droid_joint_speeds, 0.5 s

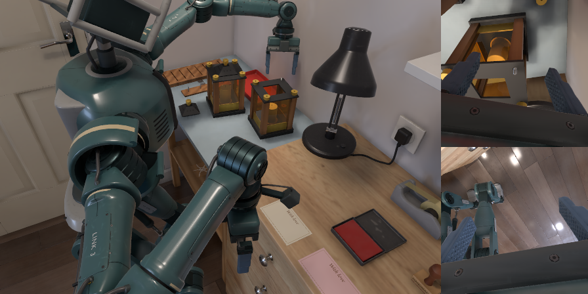R joints 113 91 -87 135 -72 109 -134, 269 -349 1033, 0 -1 -100, 0 -100 1, 110. L joints 109 46 -122 56 127 -86 82, 555 381 974, -5 -27 -96, 98 -18 0, 86. Torso joints 360. Base. Camera 191 -708 1597, 9 74 -67, 99 -13 0

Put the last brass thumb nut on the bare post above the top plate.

[0.00, 0.00, 0.00, 0.00, 0.00, 0.00, 0.00, 0.00, -0.20, 0.11, 0.01, 0.00, 0.01, 0.38, 0.49, 0.22, 0.000, 0.000, 0.000, 0.000]
